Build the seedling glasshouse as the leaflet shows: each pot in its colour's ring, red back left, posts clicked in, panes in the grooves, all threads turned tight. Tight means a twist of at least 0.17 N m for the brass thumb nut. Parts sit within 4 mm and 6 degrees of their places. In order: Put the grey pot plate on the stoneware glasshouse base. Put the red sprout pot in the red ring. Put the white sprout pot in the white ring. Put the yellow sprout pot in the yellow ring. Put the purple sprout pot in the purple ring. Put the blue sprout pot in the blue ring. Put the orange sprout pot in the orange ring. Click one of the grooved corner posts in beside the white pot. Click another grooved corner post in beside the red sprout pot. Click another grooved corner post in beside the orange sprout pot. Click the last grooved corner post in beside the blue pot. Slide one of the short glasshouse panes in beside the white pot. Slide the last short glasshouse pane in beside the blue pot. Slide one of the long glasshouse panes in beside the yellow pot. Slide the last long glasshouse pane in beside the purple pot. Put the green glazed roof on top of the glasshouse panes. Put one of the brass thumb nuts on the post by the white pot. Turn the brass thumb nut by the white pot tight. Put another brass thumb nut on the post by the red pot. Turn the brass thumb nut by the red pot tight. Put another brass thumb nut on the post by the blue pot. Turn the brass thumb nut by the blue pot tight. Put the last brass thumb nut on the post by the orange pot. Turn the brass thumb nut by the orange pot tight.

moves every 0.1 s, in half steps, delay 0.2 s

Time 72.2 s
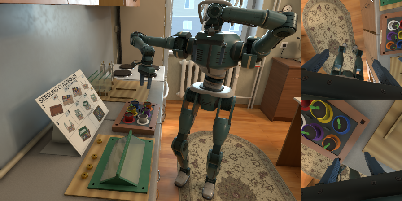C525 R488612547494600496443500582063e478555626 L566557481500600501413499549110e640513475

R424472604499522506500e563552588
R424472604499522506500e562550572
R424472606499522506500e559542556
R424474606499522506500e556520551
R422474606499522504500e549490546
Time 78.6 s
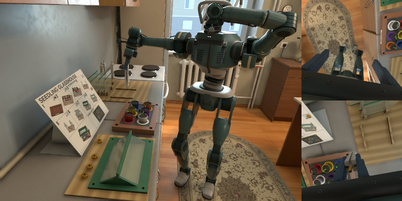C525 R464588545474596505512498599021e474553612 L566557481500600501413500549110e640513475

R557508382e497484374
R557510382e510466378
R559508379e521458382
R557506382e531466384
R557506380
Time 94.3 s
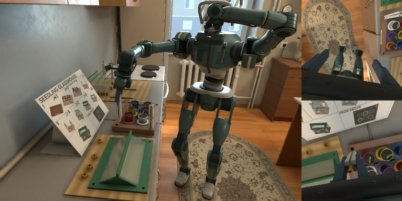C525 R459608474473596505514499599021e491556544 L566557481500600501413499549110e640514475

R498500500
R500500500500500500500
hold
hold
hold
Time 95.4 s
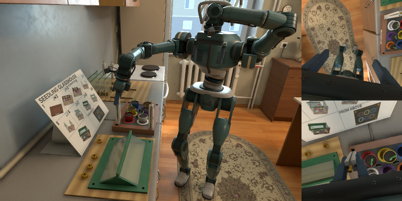C525 R457609474474596505514499599021e491557544 L566557481500600501413499549110e640514475

R492506501
R492508501
R496508501
R498510500
R500512500
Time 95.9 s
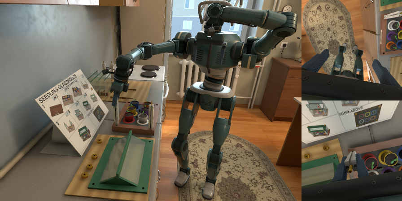C525 R455611475473596505514499599021e491558544 L566557481500600501413499549110e640514475

R500512500
R498514502
R500512502
R500510502
R500510500
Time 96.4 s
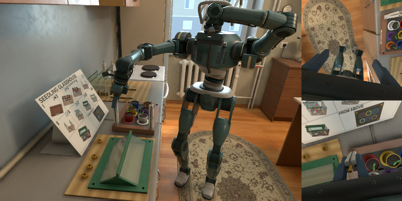C525 R455614474474596505514499599021e491560544 L566557481500600501413499549110e640514475

R500512500
R500512502
R498512502
R498512502
R500516500
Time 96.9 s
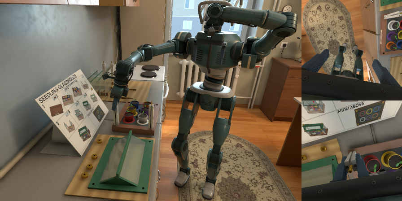C525 R455617474473596505514499599021e491561544 L566557481500600501413499549110e640514475

R500520500
R498524502
R498530502
R498532502
R498502500
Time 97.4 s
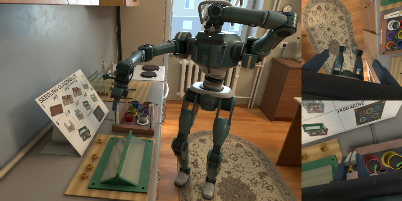C525 R455617474473596505514499599022e492561543 L566557481500600501413499549110e640514475

hold
hold
hold
hold
hold
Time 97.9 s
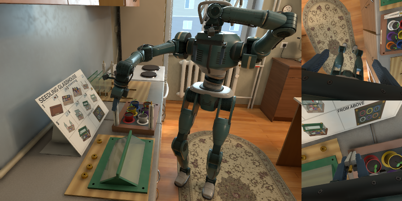C525 R455617474473596505514499599021e492561543 L566557481500600501413499549110e640514475

R498498502
R498496502
hold
R498494502
hold
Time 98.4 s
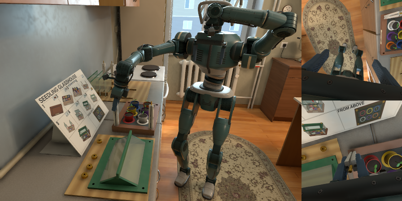C525 R455617474473596505514499599021e492561543 L566557481500600501413499549110e640514475

hold
R500500500
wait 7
R500500500500500500523
R498498500
R498494502
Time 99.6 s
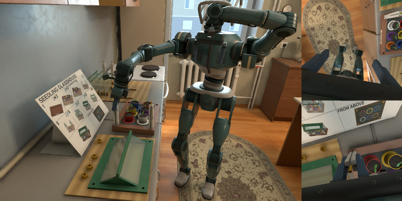C525 R455617474473596505514499599022e492561543 L566557481500600501413499549110e640514475

hold
hold
hold
R500496500
R500482500
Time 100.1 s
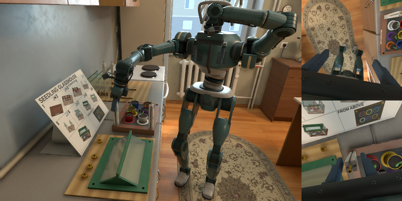C525 R454616475473596505514499599044e491561544 L566557481500600501413499549110e640514475

R500460502
R498428513
R495404527
R488404557
R483422584
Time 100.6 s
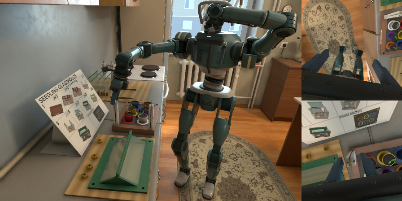C525 R454602477473596505514499599044e488554547 L566557481500600501413499549110e640514475

R477454608
R476480622500498498500
R475494627
R475498627
R475498627502500500500
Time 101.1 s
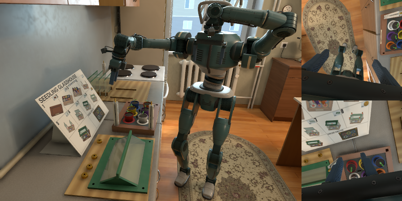C525 R448591505473596504513500599044e474551576 L566557481500600501413499549110e640514475

R475498629
R475498629502498500500
R475498629
R475498629
R476496624
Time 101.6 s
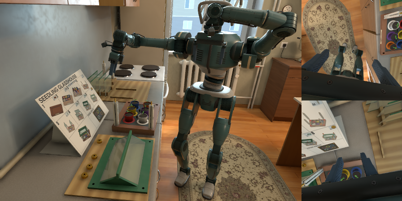C525 R442590540473596504512499599044e473553609 L566557481500600501413499549110e640514475

R475496627
R475496627502498498500
R475496629
R476496624
R476496624e550516570 Le500500500
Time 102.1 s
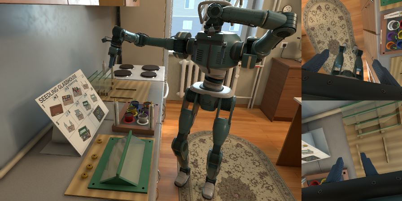C525 R435589574475597504511499599044e483556635 L566557481500600501413499549110e640514475

R475496627e553520565
R474496625e549516554
R475496627e550512550
R476496624502498500500e542508539
R475494627e538510532
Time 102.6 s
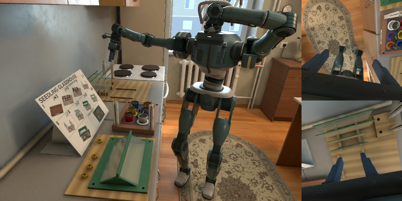C525 R429588607475597504511499599044e496560652 L566557481500600501413499549110e640514475

R475496629
R475502627
R477512626
R475524619500498502500
R479546604e512510508
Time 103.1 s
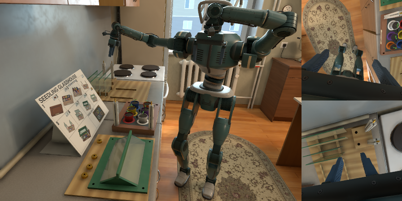C525 R423588641476597504510499599044e504560658 L566558481500600501413499549110e640513474

R484560580e507516505
R490556547e505516503
R495540517
R498522502
hold
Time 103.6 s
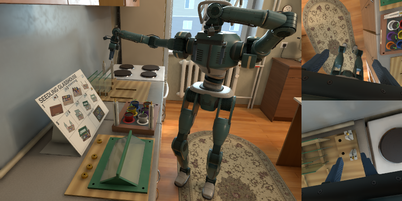C525 R419601660475597504509499600044e506563659 L566557481500600501413499549110e640514475

hold
hold
R500518500
R500538500
R500560500500498500500
R502570500e504524501
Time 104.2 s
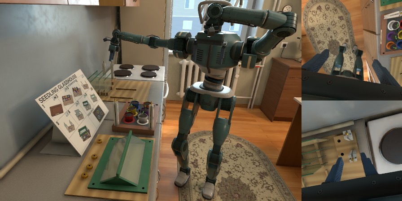C525 R420604660475597504509498600044e507564660 L566557481500600501413499549110e640514475

R502560500
R500540498
R500518500
R500506500
hold
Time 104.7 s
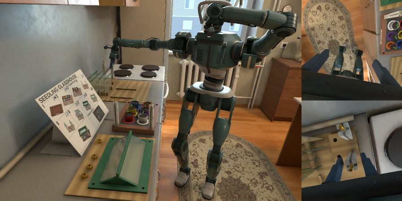C525 R420618659475597504508498600044e508568660 L566557481500600501413499549110e640514475

R500500500500500498460
R500498500500500498460
R500498500500500500460
R500500500500500500467
hold
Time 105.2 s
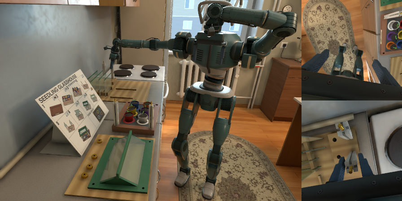C525 R420618659476597504508498600024e508568660 L566557481500600501413499549110e640514475

hold
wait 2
R500486500
R500468500
R501452496
R506440489
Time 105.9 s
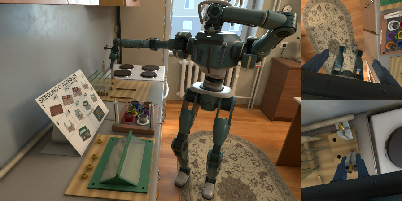C525 R420616660476597503508499600021e508567660 L566557481500600501413499549110e640514475

R516430465e507488505
R529428436e509492506
R542442411500502500500e514500508
R554462394e514502508
R560478387e511504506
